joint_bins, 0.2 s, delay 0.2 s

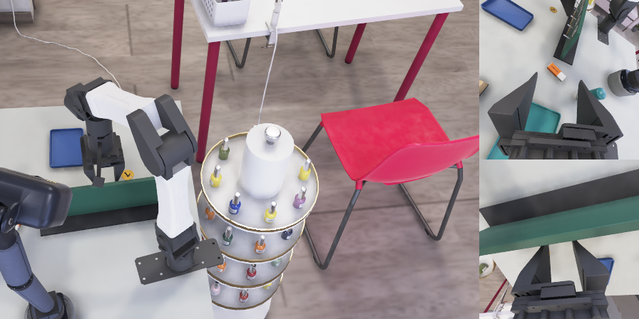R joints 23 8 110 67 87 29, 270 -180 864, -11 0 -99, 11 99 -1, 42. L joints 9 -5 141 37 34 112, 276 101 901, -5 -83 -56, -98 -6 18, 75. Camera -519 -63 2046, 52 -30 -80, -35 -93 13

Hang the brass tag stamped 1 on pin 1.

129 126 130 127 128 129 142 128 128 128 128 128 128 255
